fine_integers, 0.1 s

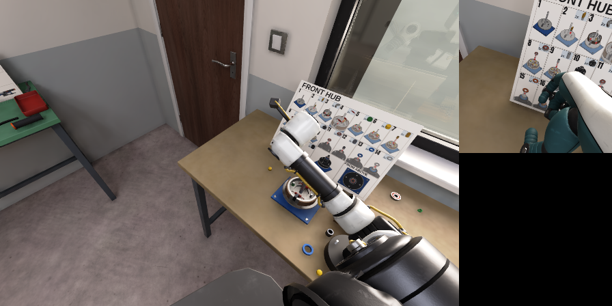R 468 -455 151, 42 15 -89, 32 -95 -1, 24, tips 16 21 107, 16 77 108, 6 43 74, -9 41 66, -22 39 59. Base. Head -27 46. Camera 67 -42 653, 61 -31 -73, -45 -89 0
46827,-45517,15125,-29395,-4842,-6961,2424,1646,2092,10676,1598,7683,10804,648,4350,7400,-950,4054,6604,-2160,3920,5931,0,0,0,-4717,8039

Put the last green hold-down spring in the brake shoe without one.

47395,-46563,17733,-29229,-5557,-6780,1352,1732,2714,10606,1697,7015,10715,646,4348,7407,-950,4055,6617,-2137,3912,5897,-12,1,1,-4719,8039
